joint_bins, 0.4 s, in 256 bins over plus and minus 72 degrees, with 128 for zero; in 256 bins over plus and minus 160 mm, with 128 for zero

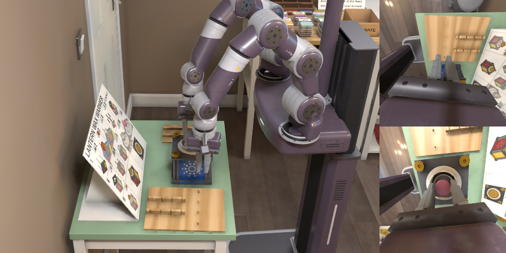R joints -32 24 24 99 23 29 104, 387 64 157, 0 22 -98, 100 -2 -1, 38. L joints 14 10 26 111 1 33 -121, 375 266 184, 0 -1 -100, 96 -28 0, 13. Torso joints 752. Base. Camera 552 1551 1213, -9 -82 -56, -100 9 1

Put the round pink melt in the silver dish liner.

128 130 129 127 130 126 126 91 128 128 128 128 128 128 128 34 128 128 128 128
